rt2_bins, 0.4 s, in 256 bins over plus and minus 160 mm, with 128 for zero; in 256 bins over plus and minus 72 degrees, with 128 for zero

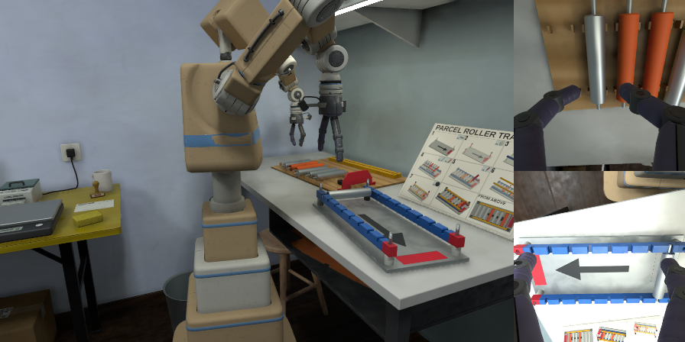R 270 -276 245, 0 0 -100, 0 100 0, 126, tips 0 -74 146, 0 74 147. L 392 520 132, 2 -7 -100, 32 -95 7, 40, tips 0 28 146, 0 -28 146. Base. Camera -53 -1165 428, 13 96 -24, 99 -15 -3

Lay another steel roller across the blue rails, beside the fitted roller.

0 128 128 128 128 128 128 0 128 128 128 128 128 128 128 128 106 128 128 128 175 128 128 128 128 128 128 128 128 128
